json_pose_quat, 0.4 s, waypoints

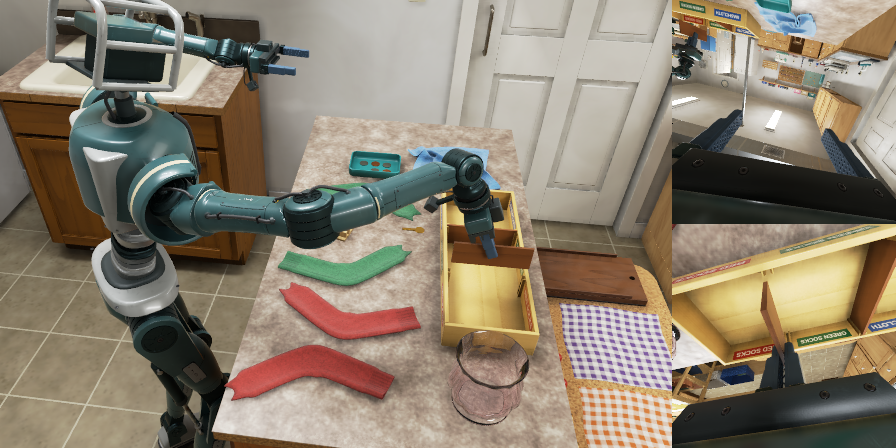R 568 -570 125, 32 -26 -91, 62 78 0, 4. L 536 190 250, 69 -72 -1, 72 69 1, 110. Base. Camera -170 -1175 900, 41 67 -62, 86 -51 1
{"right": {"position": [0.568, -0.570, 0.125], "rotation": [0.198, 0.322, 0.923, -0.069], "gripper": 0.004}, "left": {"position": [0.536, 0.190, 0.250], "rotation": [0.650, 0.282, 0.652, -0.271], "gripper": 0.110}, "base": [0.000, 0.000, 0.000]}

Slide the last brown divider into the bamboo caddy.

{"right": {"position": [0.567, -0.565, 0.110], "rotation": [0.243, 0.319, 0.913, -0.083], "gripper": 0.000}}
